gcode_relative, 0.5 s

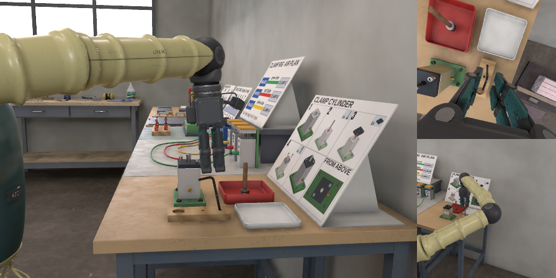R 747 -111 128, 8 3 -100, 18 -98 -1, 26. Camera 810 -923 315, -9 98 -16, 100 9 1

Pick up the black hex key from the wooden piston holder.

G91 G1 X-8.8 Y-2.7 Z-24.0 A2.1 B-5.9 C-1.0 S26.5
